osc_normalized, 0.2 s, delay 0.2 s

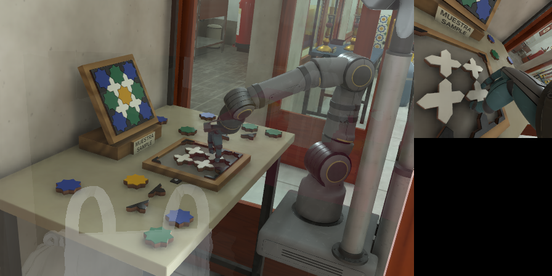R 354 118 27, 0 0 -100, 70 -71 0, 24, tips 13 14 104, 13 63 105, 6 37 57. Base. Camera -100 1164 533, 39 -84 -37, -89 -45 8

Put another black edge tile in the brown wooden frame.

[0.127, -0.120, 0.081, -0.001, 0.000, 0.121, 0.33, 0.000, 0.000, 0.000, 0.000, 0.000, 0.000, 0.000, 0.000, 0.000, 0.000, 0.000, 0.000]
